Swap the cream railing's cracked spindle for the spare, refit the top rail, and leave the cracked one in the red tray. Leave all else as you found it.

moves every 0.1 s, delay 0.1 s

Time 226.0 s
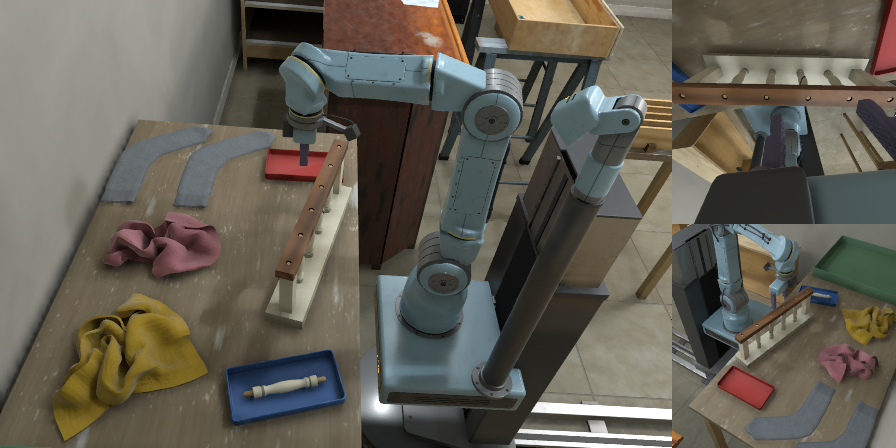C544 R499681479500600500503500600072e578630461

hold
R501504501500502500500
R503511503500506500500
R503516504500518500500
R503517503500532500494
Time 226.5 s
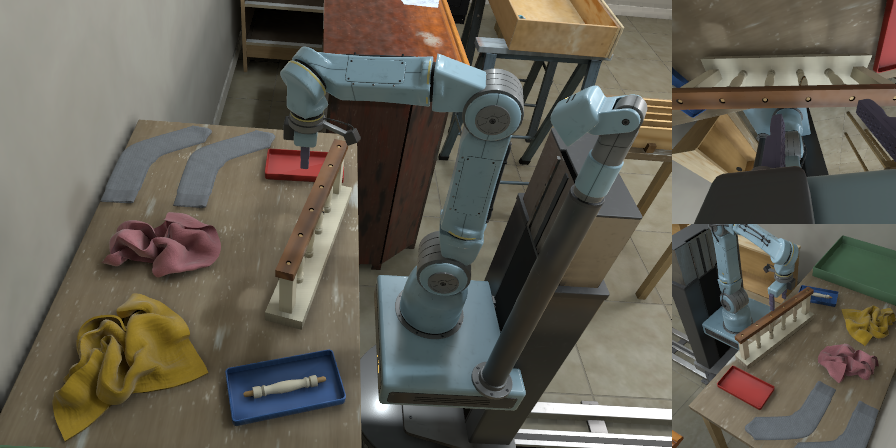C544 R500685480500600500516500599072e579630461

R502514502500541500500
R501510500500544500492
R500508500500545500500
R499508500500545500492
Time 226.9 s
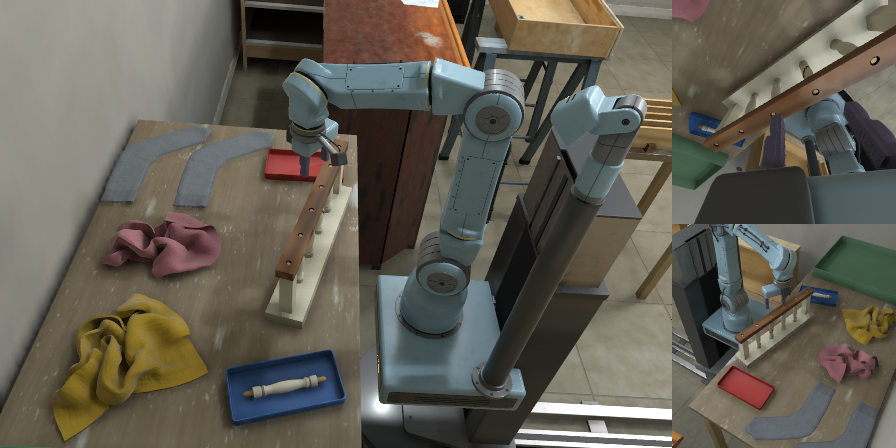C544 R500690481500600500571500570058e579630461

R500507500500546500500
R500505500500545500500
R500505500500545500500
R500509500500544500500
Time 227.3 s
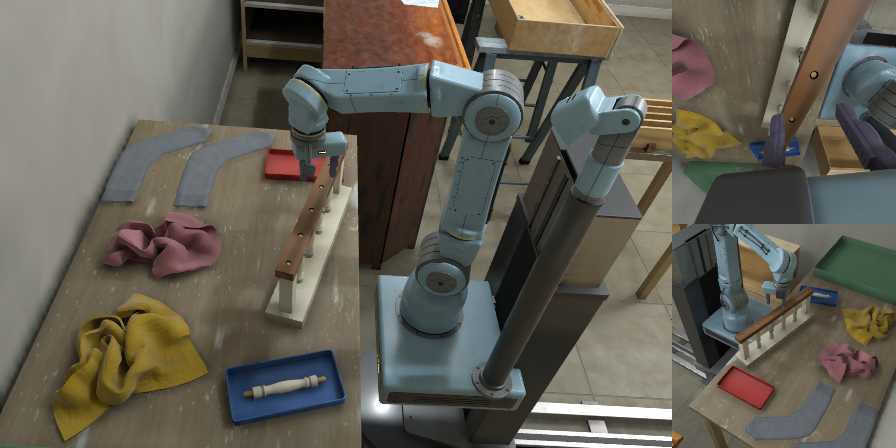C544 R500693481500600500600500509052e578630461

R500513500500535500500
R500515500499520500500
R500512500499509500500
R500506500
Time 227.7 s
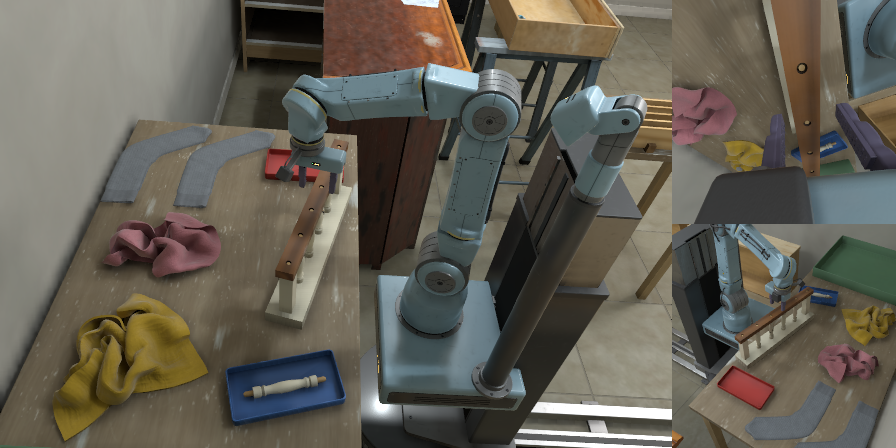C544 R500699481500600500596500474052e577630461

hold
hold
hold
R502508500500500500497
R503516500500500500495
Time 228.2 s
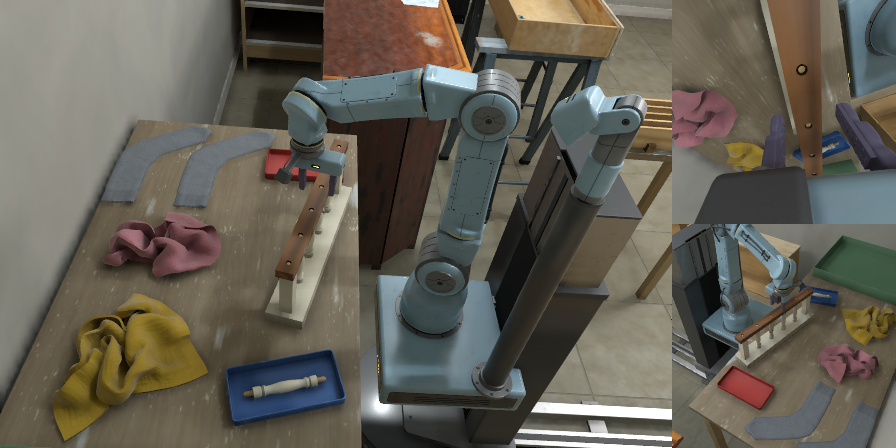C544 R500700481500600500596500474052e577630461

R503520500
R504519499
R504513499
R502506499501500500477
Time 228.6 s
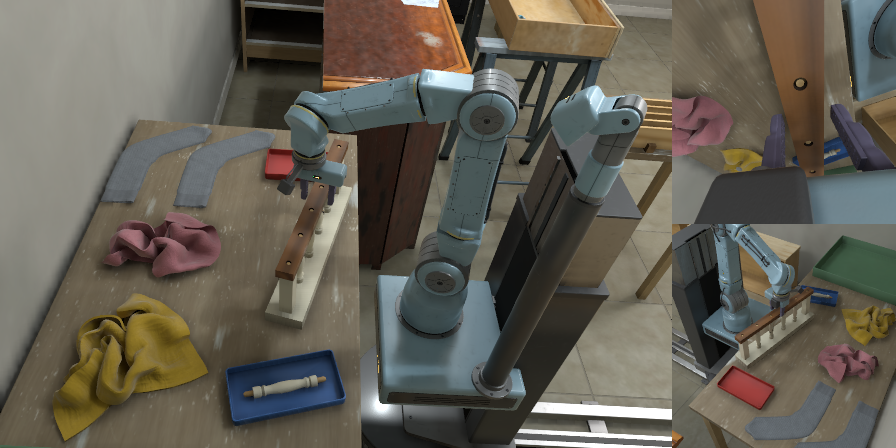C544 R502708480500600500596500474047e577630461

R501502500
hold
hold
R500495500
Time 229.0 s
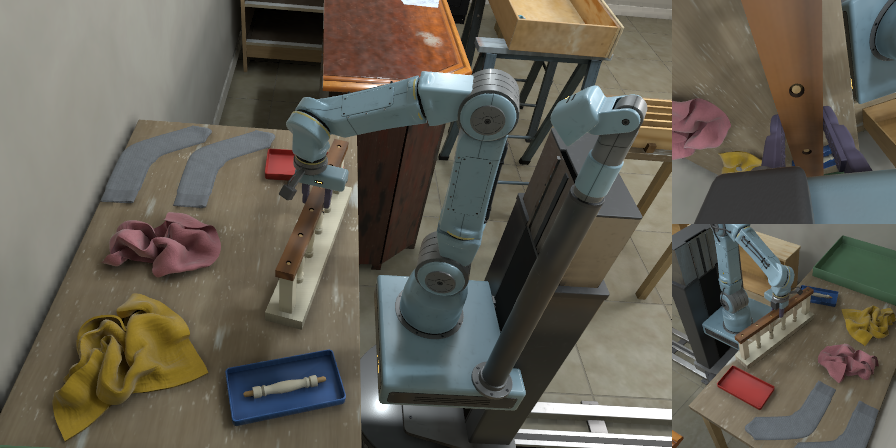C544 R502709480500600501596500473035e577630461

R500488500
R500479500
R498474500
R490473501
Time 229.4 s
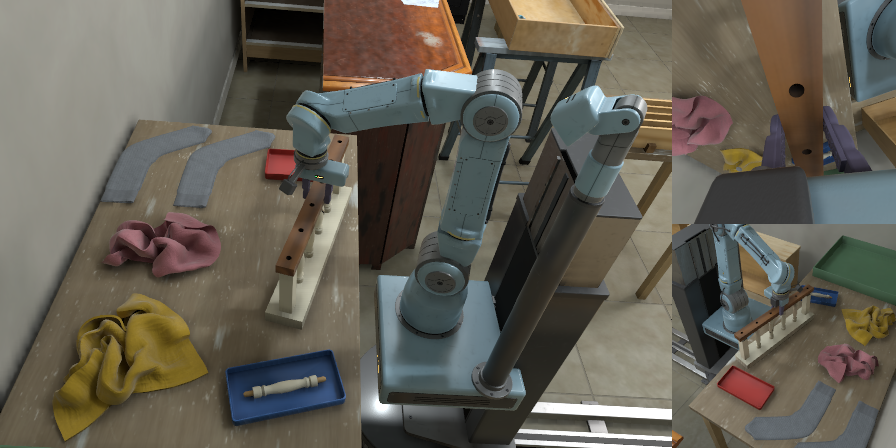C544 R502702480500600501596500473035e579630460

R479479501
R462488502
R449498503
R449513504
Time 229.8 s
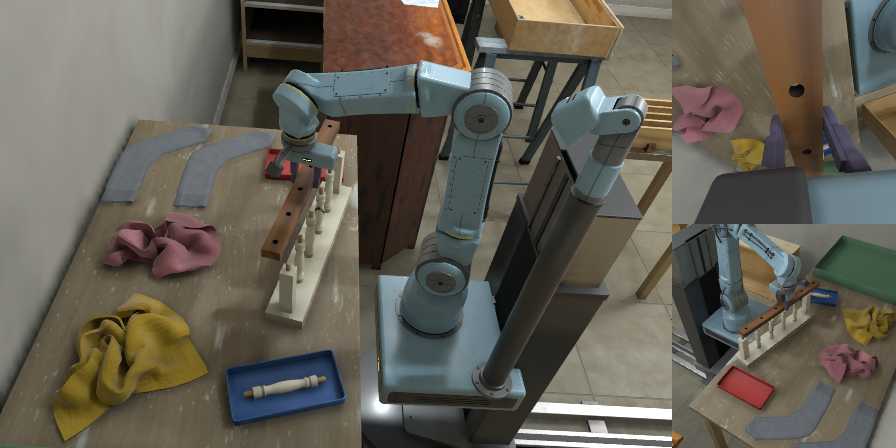C544 R490695481500600501596500473035e565631464

R458526504
R471543502
R484556501
R494561501
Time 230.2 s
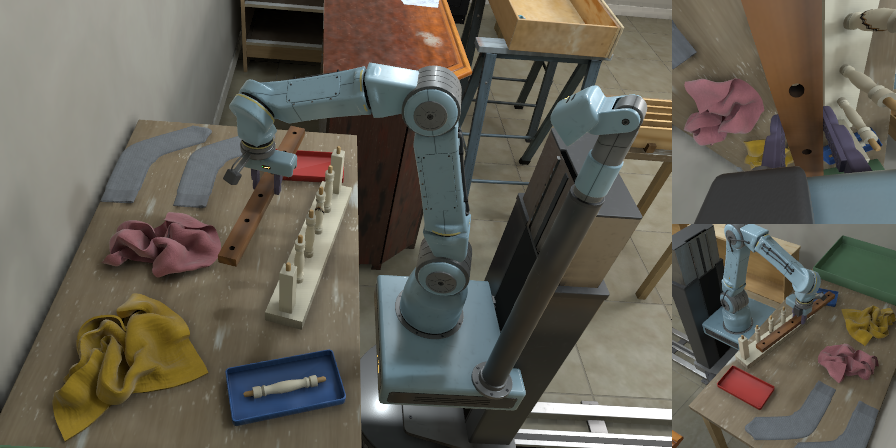C544 R474709483501600501596500473035e549635468

R499561501499500500500
R501558500
R502552500
R501538500
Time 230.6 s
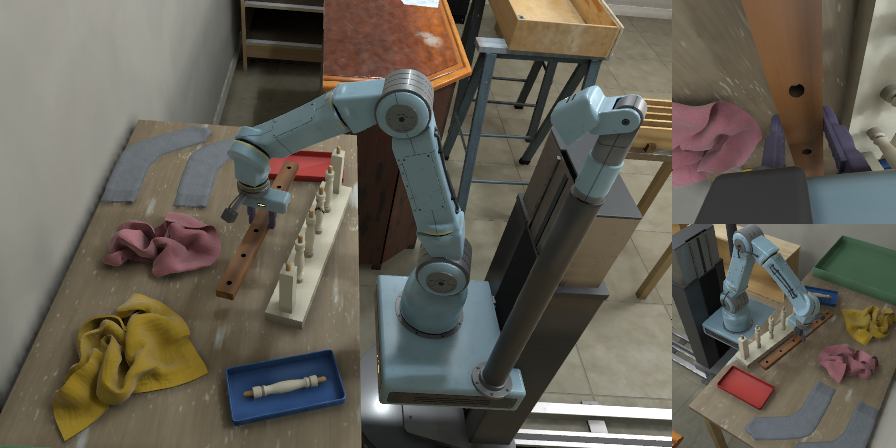C544 R473735483500600500596500474035e538639470

R501525500
R501515500
R500510500500500500509
R500505500
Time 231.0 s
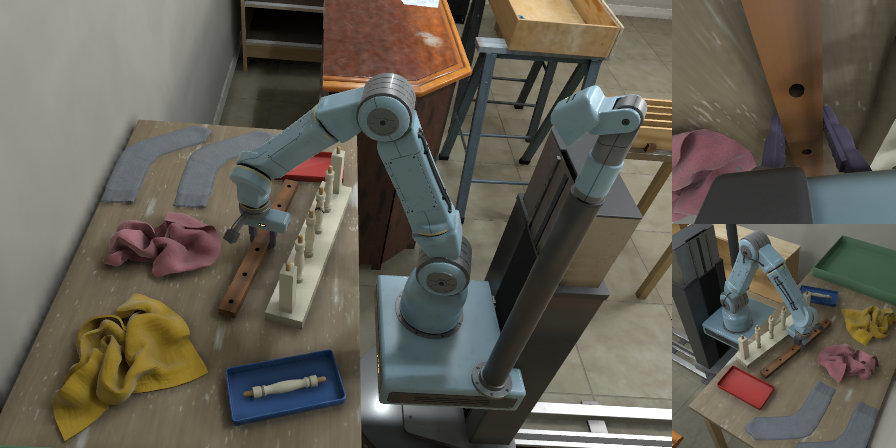C544 R473746483500600500596500474035e534641471

R500501499500500500510
hold
R500500500
R499500501
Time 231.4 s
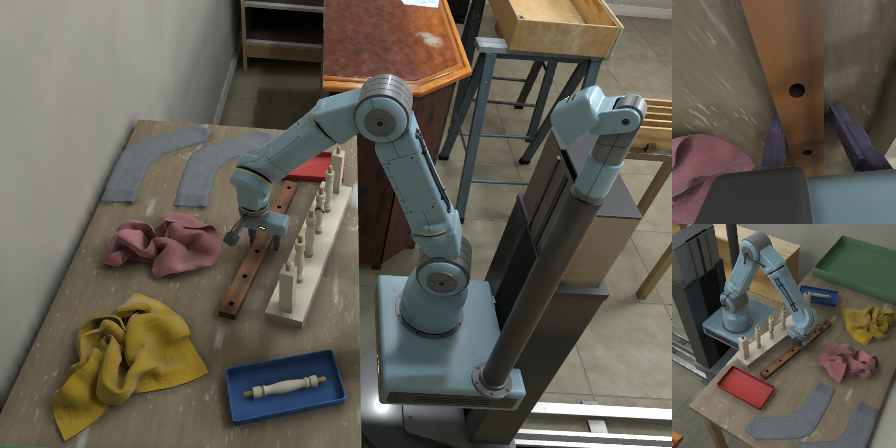C544 R473746483500600500596500474046e533641471

hold
hold
hold
R499492500
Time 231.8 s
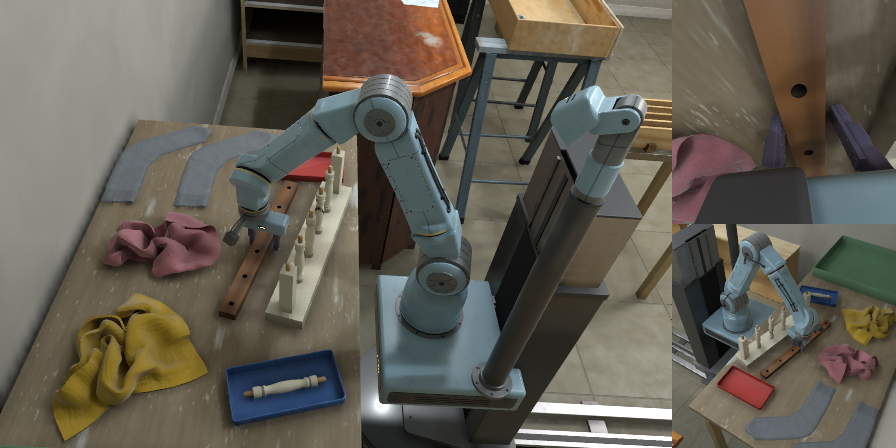C544 R473746483500600500596500474046e533641471

R499482501500501499500
R501470503503507495500
R504462506505515490500
R510461510508524484500
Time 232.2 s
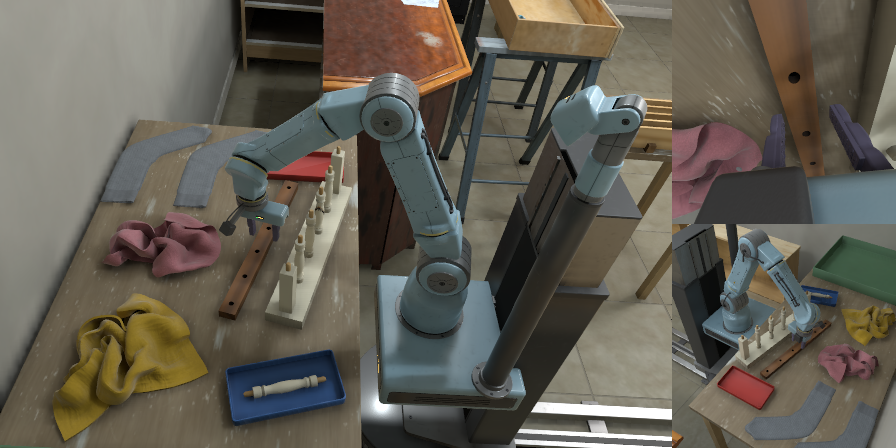C544 R473734485508600503593494463046e537640469

R517468514510530480500e493503498
R522475515512534478500
R524480516513535477497
R525486514514536476500
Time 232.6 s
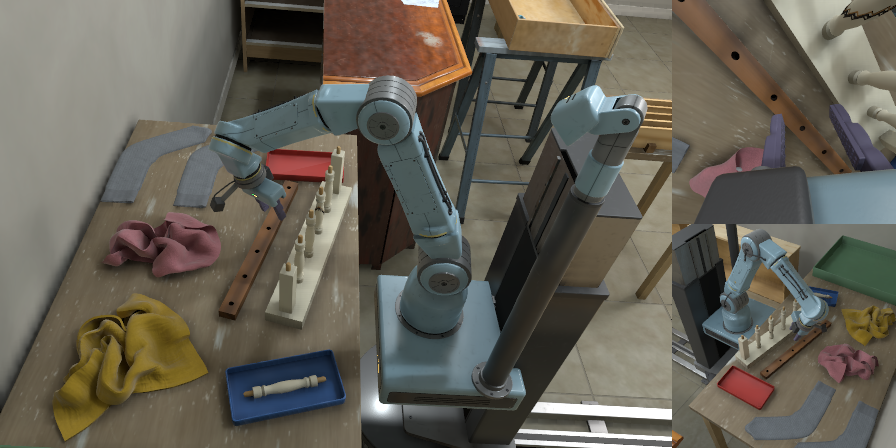C544 R482722491541591507560478423044e533641468

R526490512514535476500
R527494510514534475500
R527497508515533474500
R528501505514531474500
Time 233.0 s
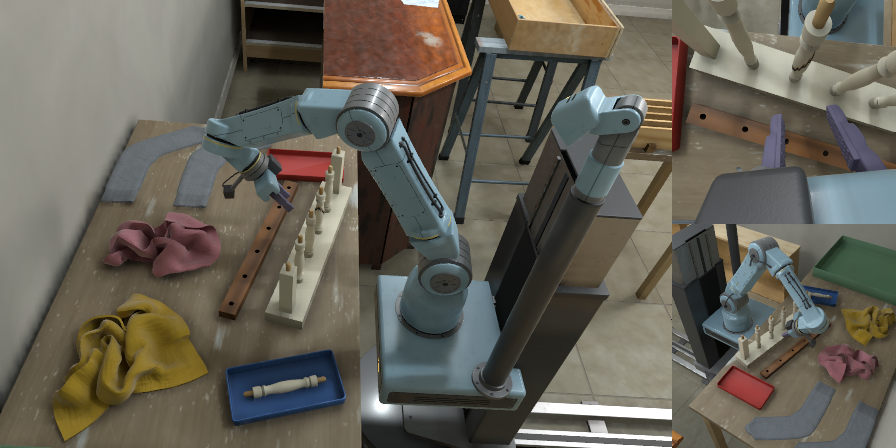C544 R494719495572569494505485401043e524647469

R528504501511527476500
R524506500508519483500
R516507498504509492500
R509504497501503497500
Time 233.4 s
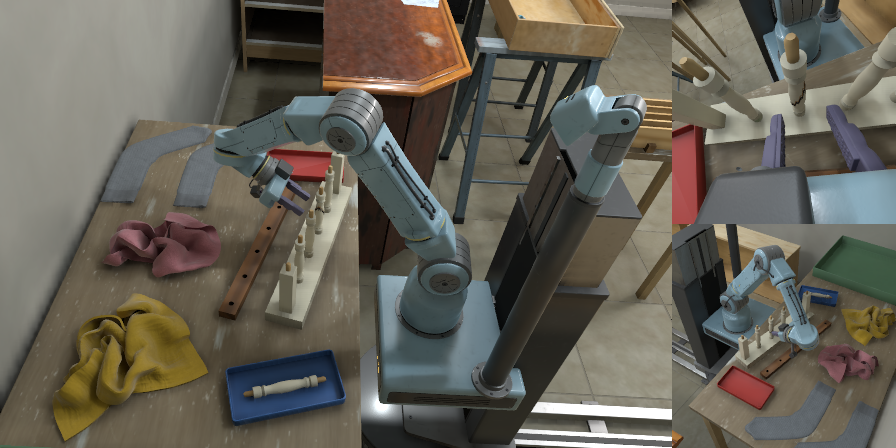C544 R504721494583551478474500403043e520650471

hold
hold
hold
hold
R507504497500500500492
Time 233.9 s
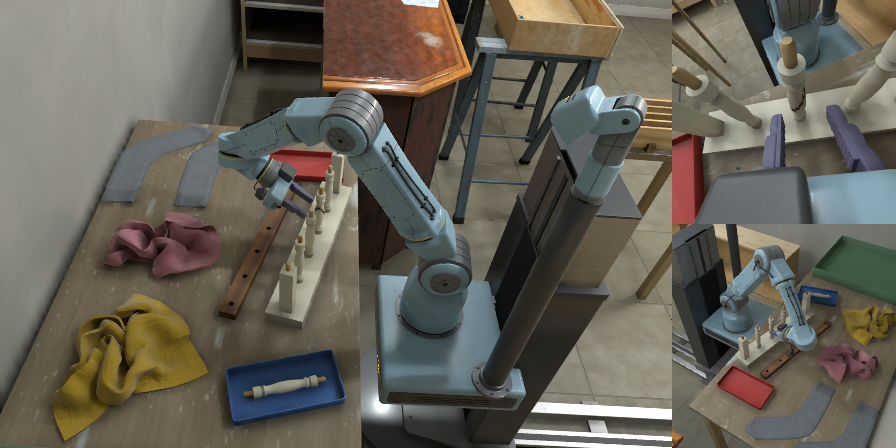C544 R505721494584550478474500403043e520650471

R513507494500500500483
R515507492
R513507492
R508505495
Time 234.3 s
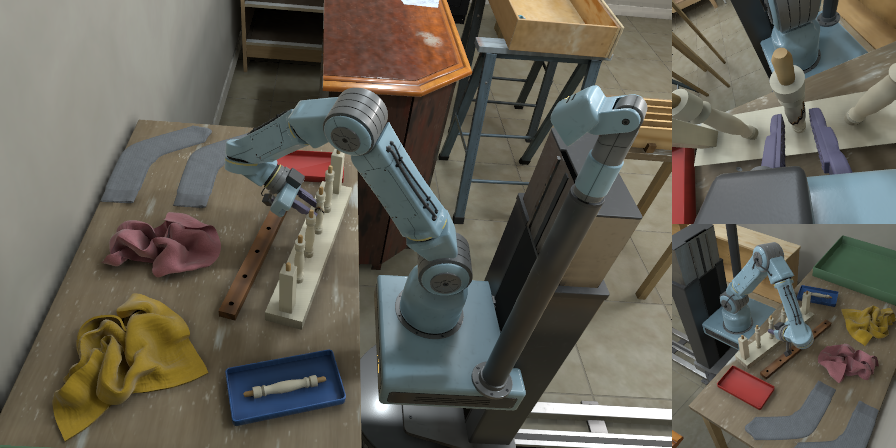C544 R510724491584550478474500403026e522648469

hold
R500500500
R500500500500500500484
hold
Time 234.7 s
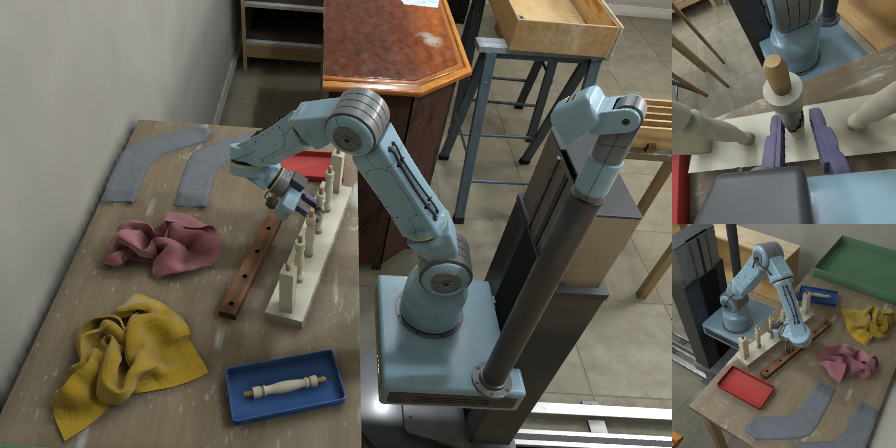C544 R511725491584550478474500403022e522648469

hold
hold
R500500500
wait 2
R500493500
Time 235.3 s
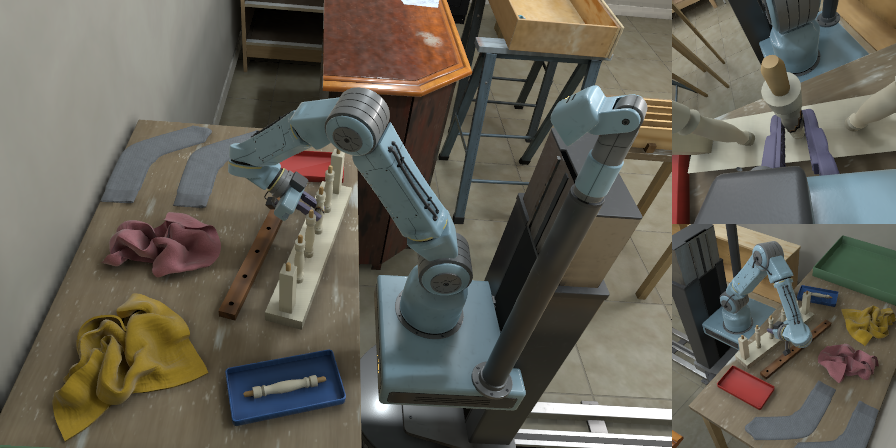C544 R511725490584550477474500403019e522648469

R500486500
R500483500
R500485500
R499489500
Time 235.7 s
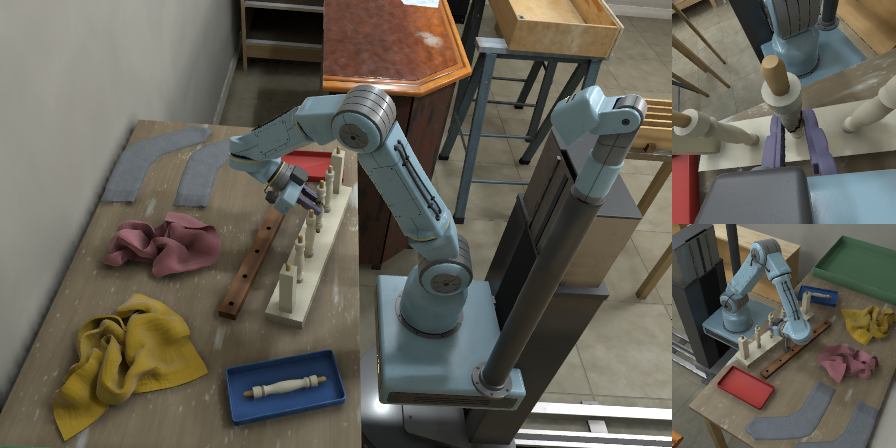C544 R511719491584550478474500403019e526645468

R500496500
hold
R500502500
hold
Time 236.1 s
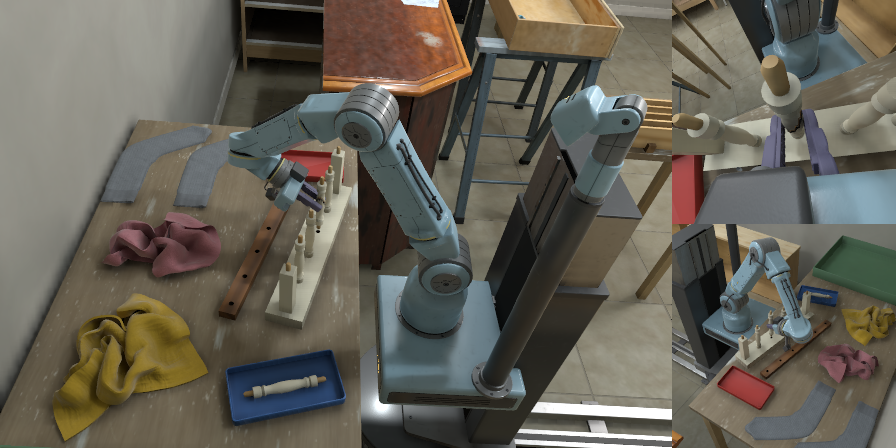C544 R511718491584550477474500403019e526645468

R500499500
R500492500499498501500
R500484502497494502500
R499473507491487506500
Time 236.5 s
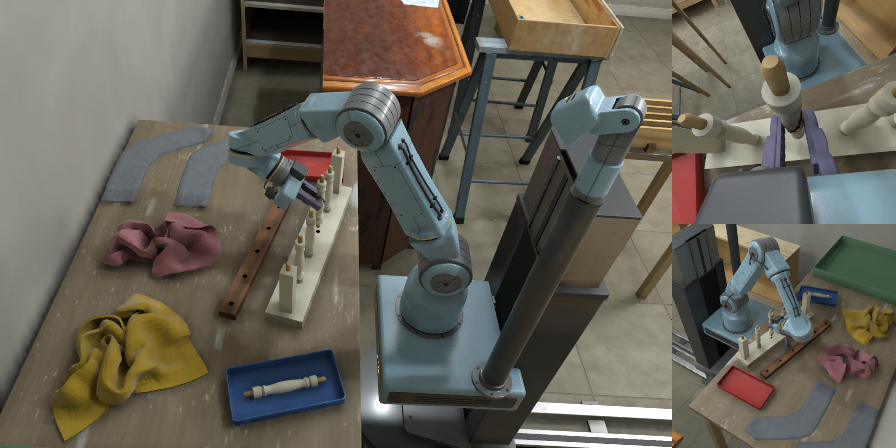C544 R511715491584551480478498402019e528644468

R497465512484479510500
R495466516478473512500
R493471520474469513500
R492476524473468512500
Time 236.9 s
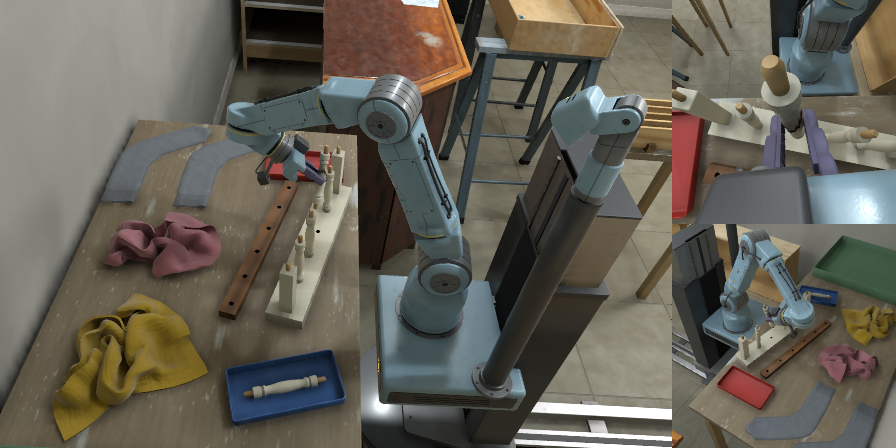C544 R509701498579561493518467407019e538639469

R493480525472467511500
R493484525472466509500
R494487526473466507500
R494490528474465504500
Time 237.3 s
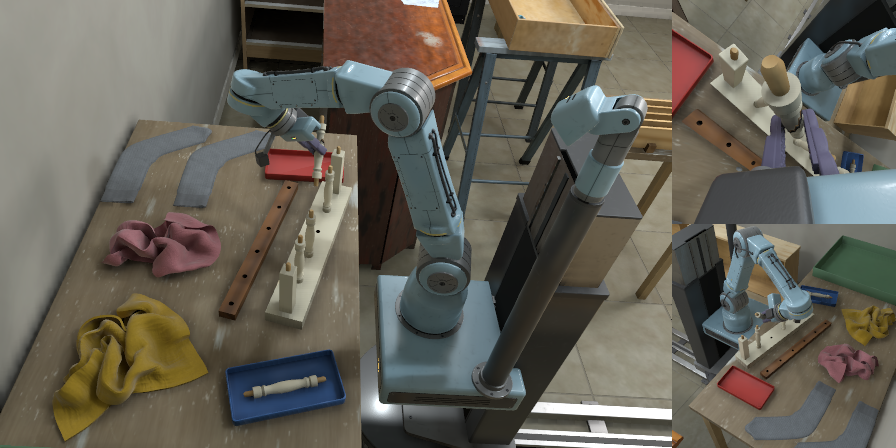C544 R506693509569572503563442448019e542638472

R495492529475464502500
R496495530477462499500
R497499533478461497500
R497504534480461496500
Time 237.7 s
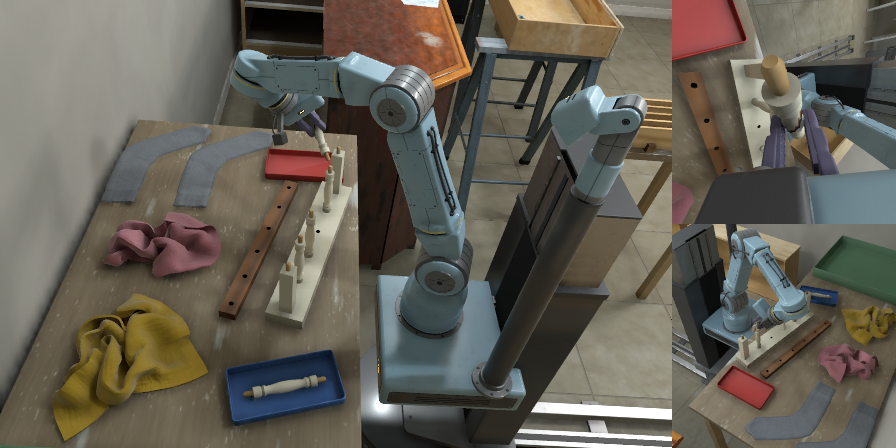C544 R505691522565575513574434512019e541638475

R497509535480461496500
R497516535478462497500e500503517
R496524536475463497500
R494534535472467498500
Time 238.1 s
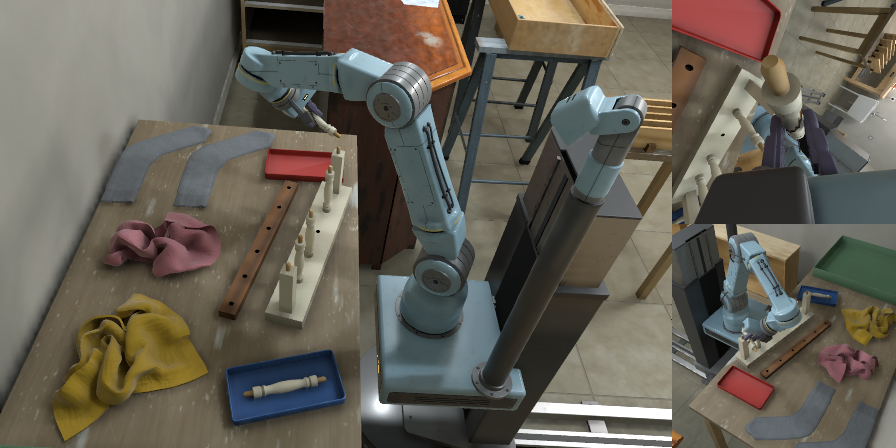C544 R504697538558579522547446569019e540640482

R492542532470470500500
R493552528470474500500
R494559522472478501500
R495560514478484501500
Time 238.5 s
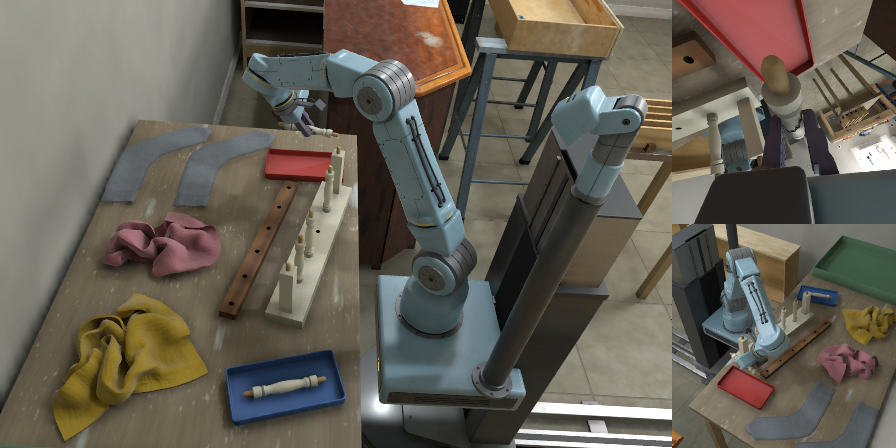C544 R501719550552585507513484598019e534648497

R498555508485489501500
R499540502492493501500
R499524500496497501500
R500511500
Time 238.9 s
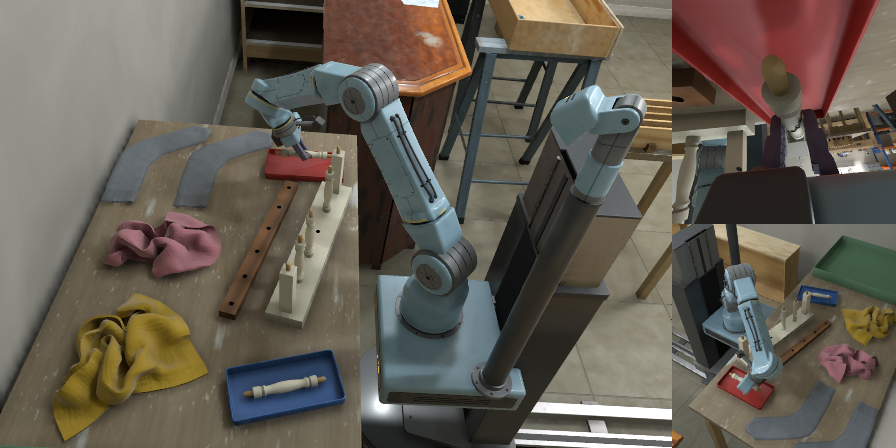C544 R500737552550587499502500600019e530655505

R500504500
hold
hold
hold
R500507500
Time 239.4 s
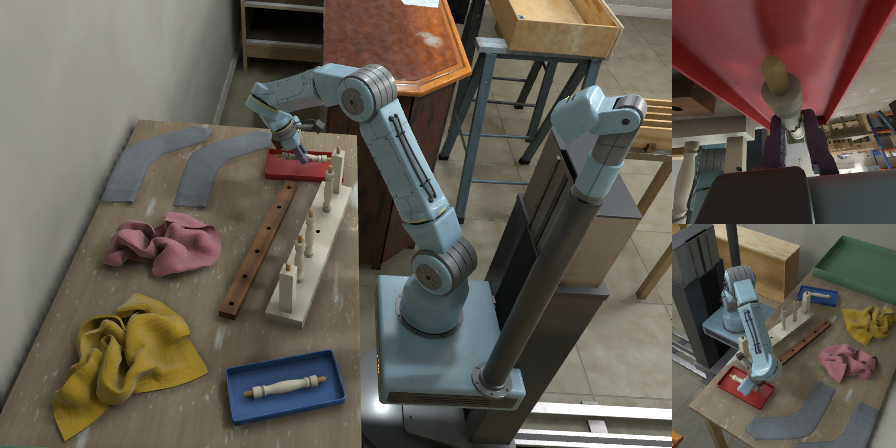C544 R500738552550587499502500600019e529655506

R500515500
R500517500500500499500e497506507
R500512500500500500510
R500507500500500500500
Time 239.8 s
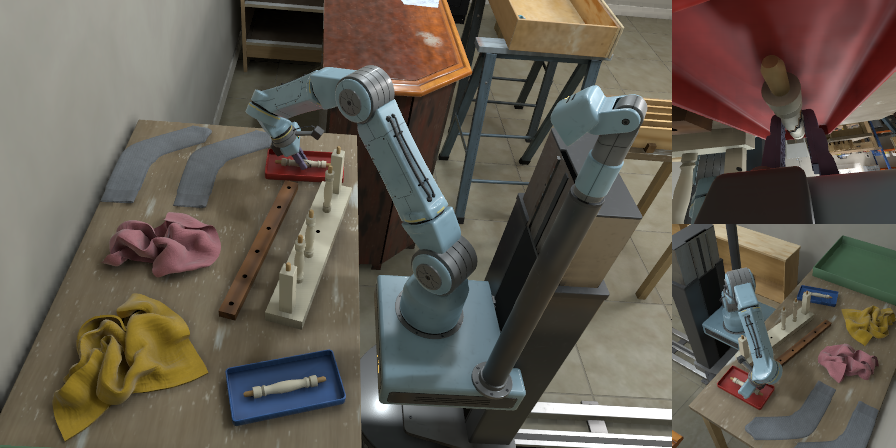C544 R500744552550587499502500600023e528657508

R500502500500500500505
R500500500
hold
R500500499
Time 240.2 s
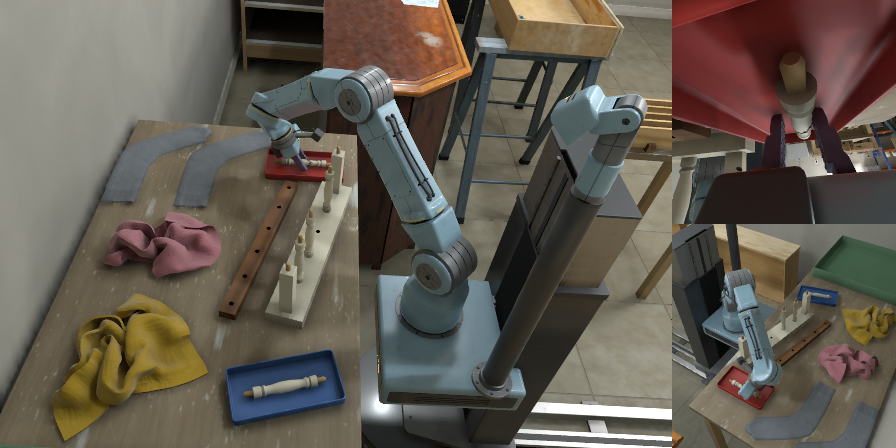C544 R500744552550586499502500600028e528657508

R500500498
hold
hold
hold
R500492499
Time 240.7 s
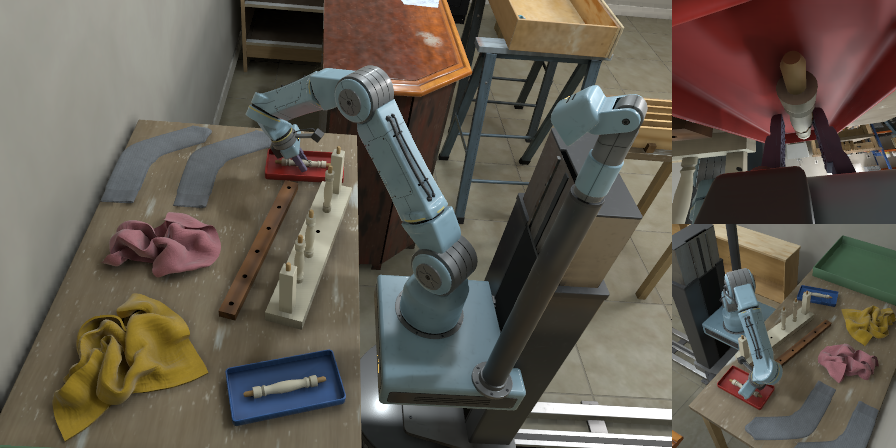C544 R500744552550586499502500600028e528657508

R500483497
R499470489501499500500
R497462478
R494460462501499499500
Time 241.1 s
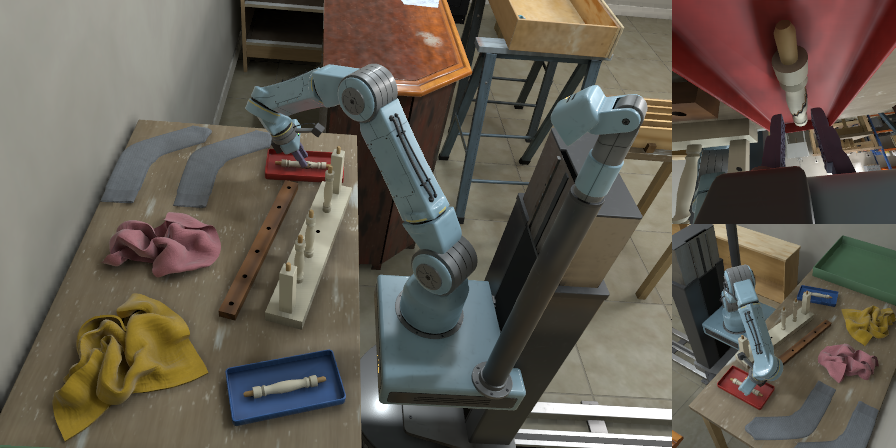C544 R500735548550587500501499600028e531652502

R492465450502499499500
R491471444
R492474441501499499500
R491478439501499499500
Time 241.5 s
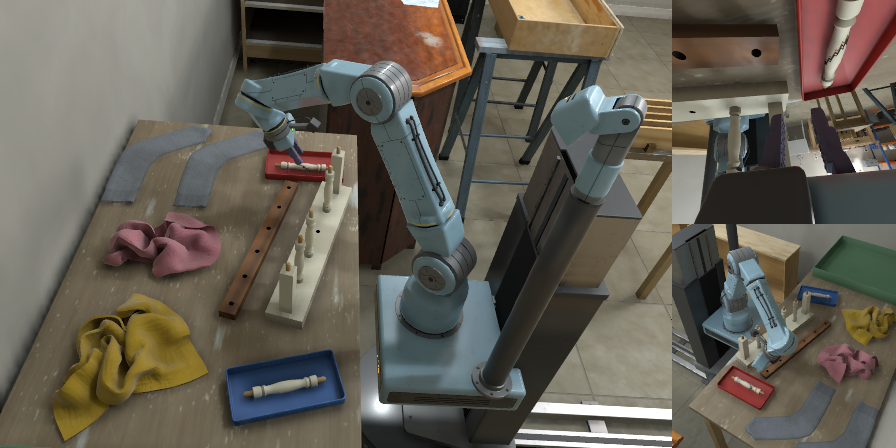C544 R496720527551586503500497600028e536643487

R490480438501499500503
R490481437501499501500
R491482438501499501500
R491483437501498502500
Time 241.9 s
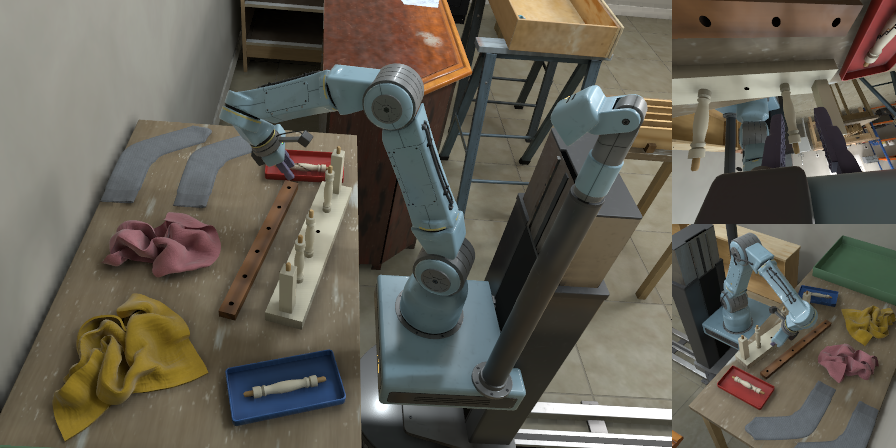C544 R491711500550586506498494600031e540639475

R491483439501497503503
R491483439500497503500
R492485439500497503500
R494487438500496504500
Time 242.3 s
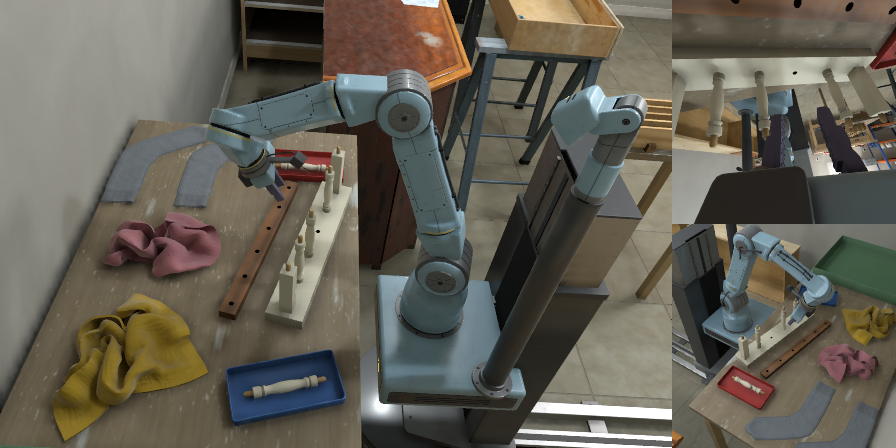C544 R486704473546588509494493600034e542637467

R497488437499496504504
R499491435499496503500e497501487
R501496435499495502500
R505501435498496501500
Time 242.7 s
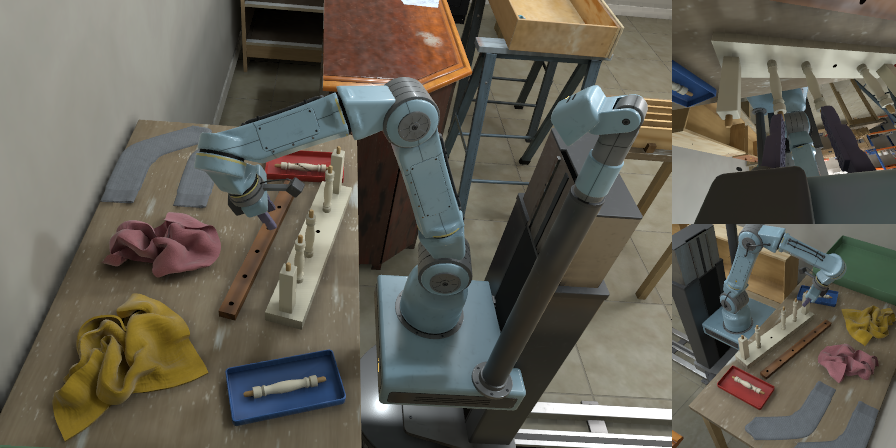C544 R485699445540591512488492599038e540638460

R508505436498496500500
R511510437498496499500
R514515438498497497503
R515520440498497496500
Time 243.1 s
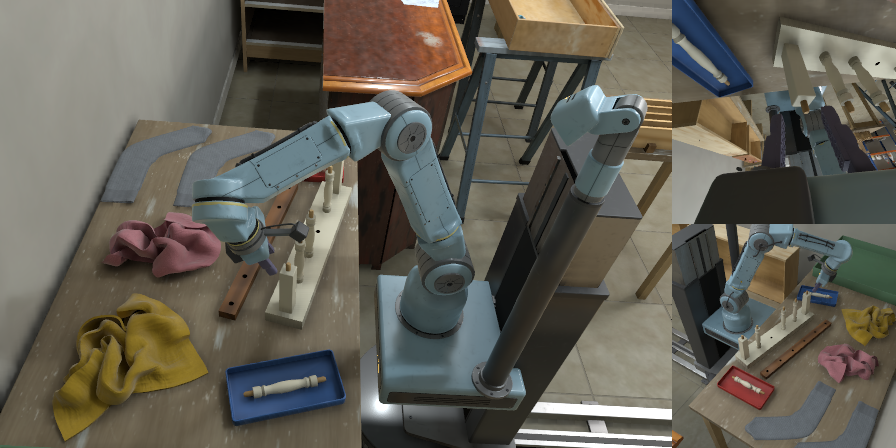C544 R488702417540591513482494598038e535641451

R516527442498497496500
R516535448498498496500
R514541456498498495500
R511547467499498496500
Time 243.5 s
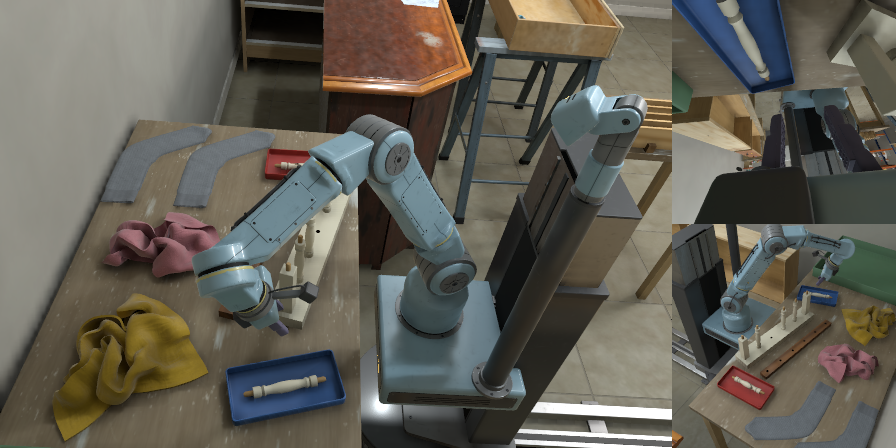C544 R494715393545588512478498597041e526648440

R507546479499499497500
R503535490
R500524497
R500510501
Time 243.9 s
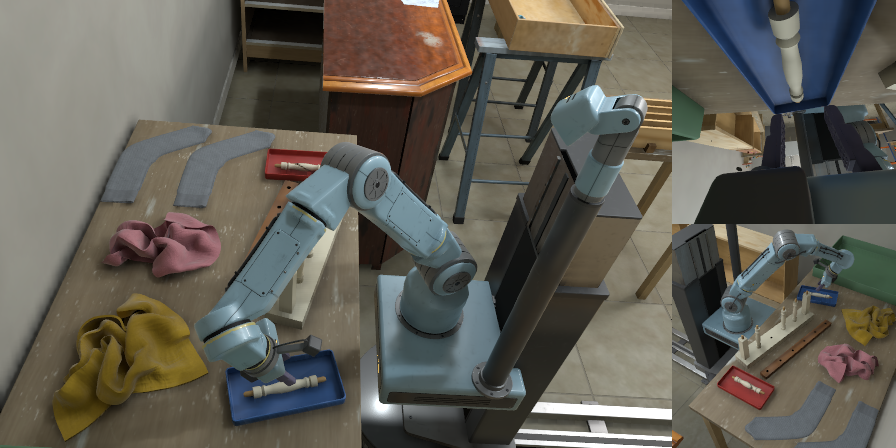C544 R497732385549586512476500597041e519653435

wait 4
R500500500
hold
hold
R499504500500500500497
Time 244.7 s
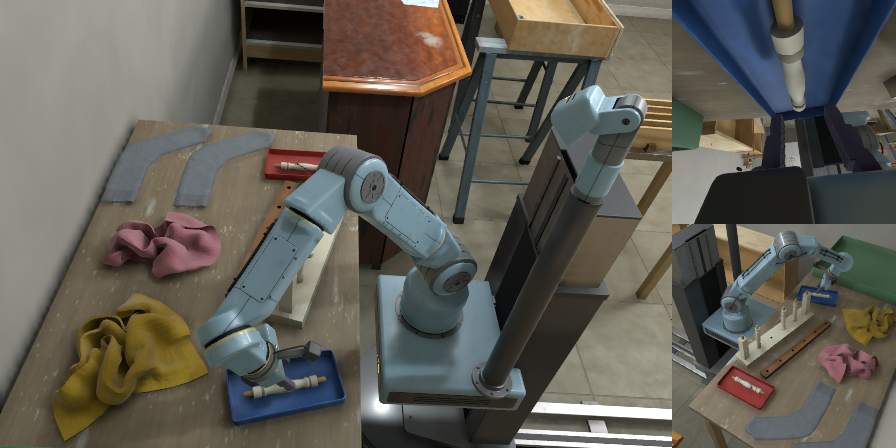C544 R497734385549587512476500597041e519653435

R498509501500500500492
R498516502
R497520503
R497517502
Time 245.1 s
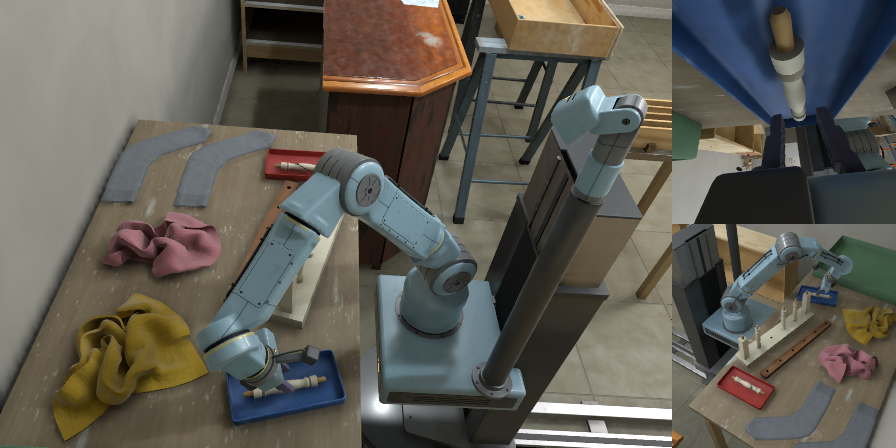C544 R496740386549587512476500597033e517656434

R498511502501500500496
R499507502
R499504502
R500502501
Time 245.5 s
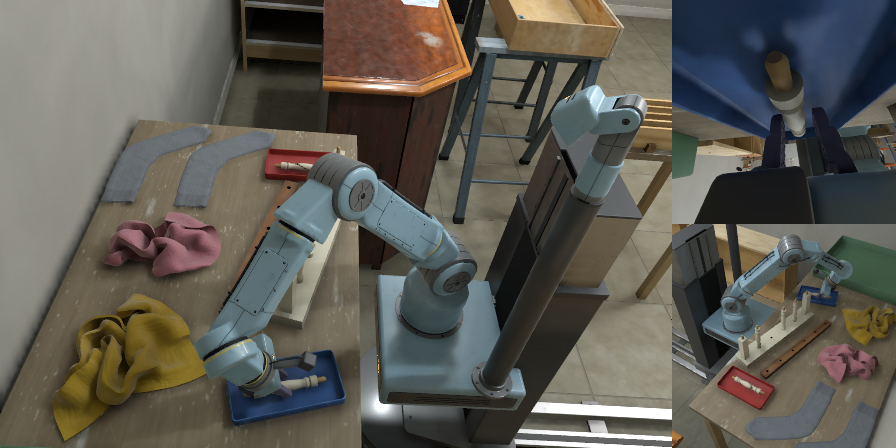C544 R496744387549586513476499597029e515657434

R500502500500500500481
hold
R500501500
hold
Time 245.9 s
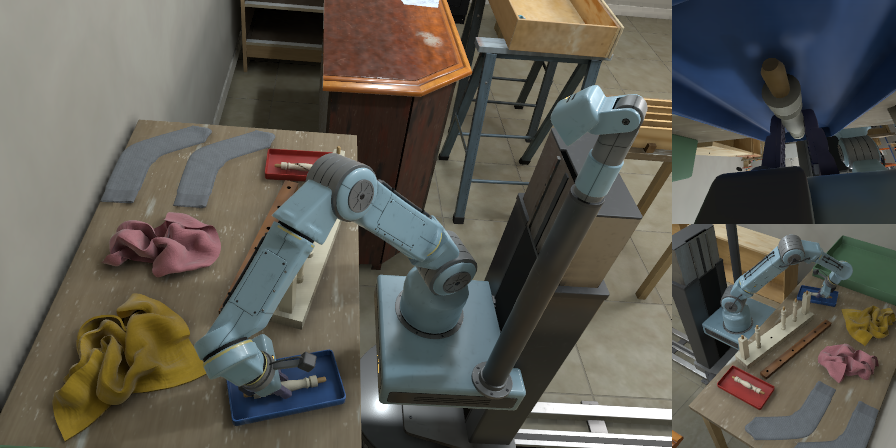C544 R496744387549586513476499597019e515657434

hold
R500493500
R500484501500501501500
R500471505505508501500
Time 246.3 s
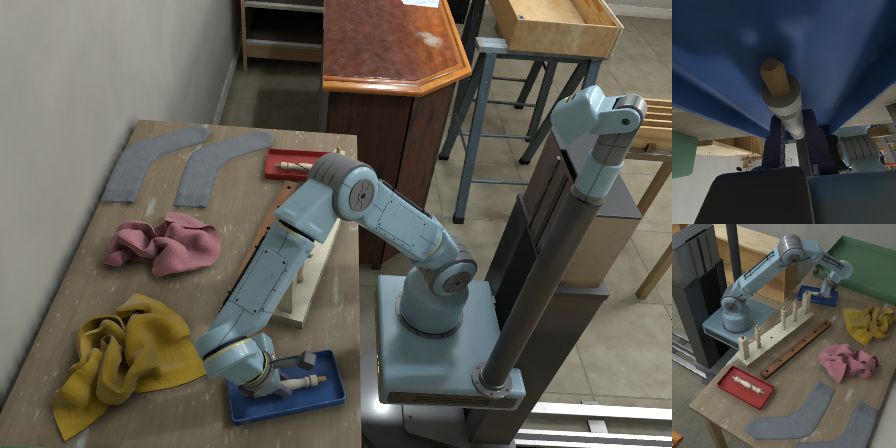C544 R496741387548587512476499597019e517656434

R500461510512516502500
R501453520518524503500
R503449530521530504500
R504450539522533504500
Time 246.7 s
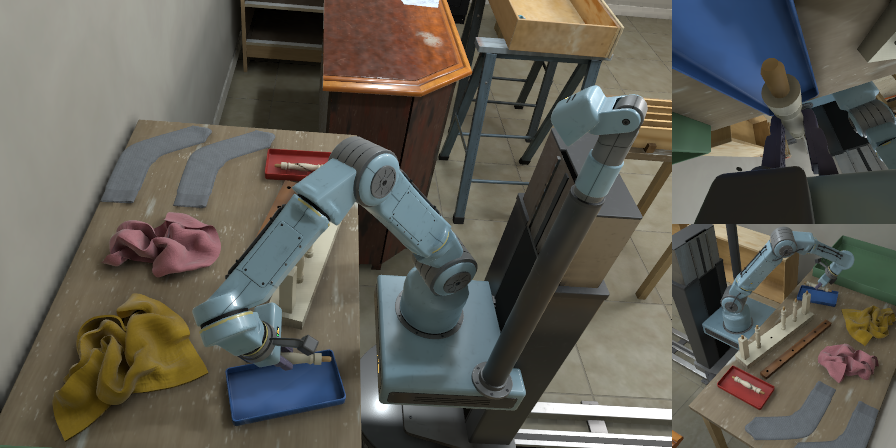C544 R496722395549585516510476596019e527647438

R507455544523535504500
R511461548523535504500
R514465552522535503500
R517471555521535502500
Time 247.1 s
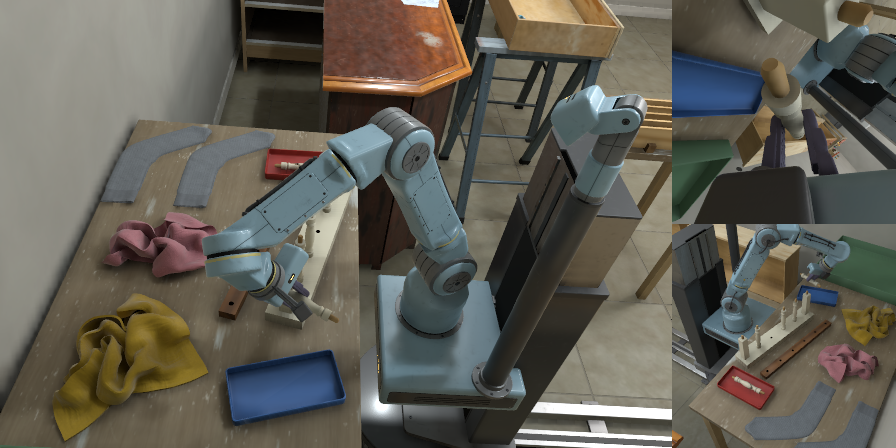C544 R501704415554583517556450566019e541638446

R520477556520533502500
R522483557519532501500
R522487558519532500500
R521492560521532498500
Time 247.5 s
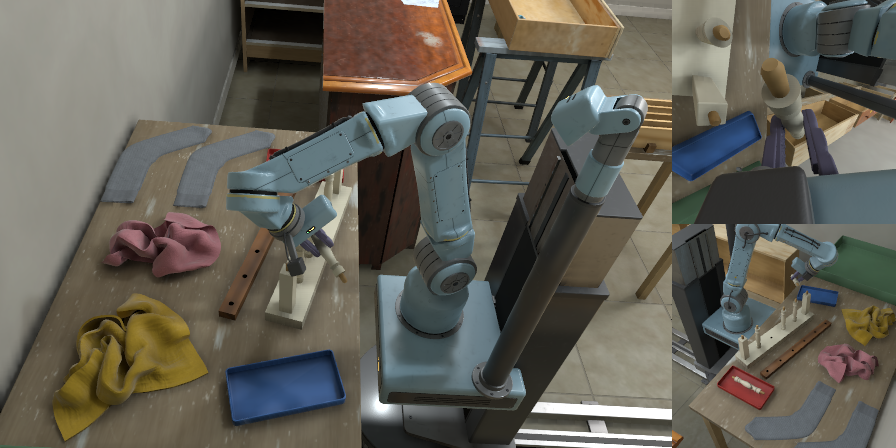C544 R511696440560579512578439515019e556633455

R519496560522532497500
R516501559524533495500
R512504555525533493500
R505508550527532491500
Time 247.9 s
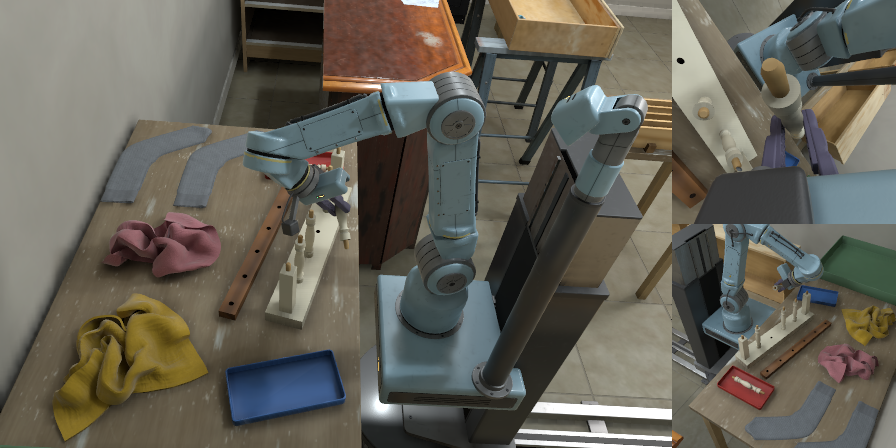C544 R518695464570571506566439456019e560632460

R499511543526530490500
R494515537526530489500
R491518534527531489500
R488521528527530489500
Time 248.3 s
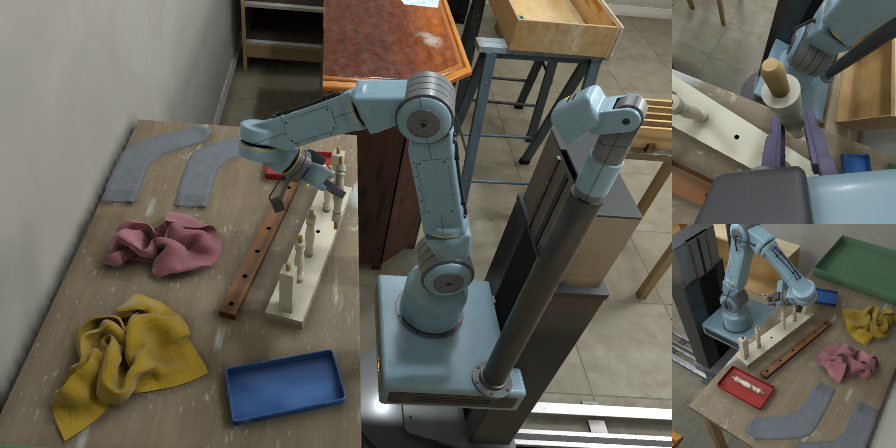C544 R517701481582557496525458413019e546636463

R487523524527529490500e460517512
R486527520525528491500
R488529514522524493500
R492525507515517496500
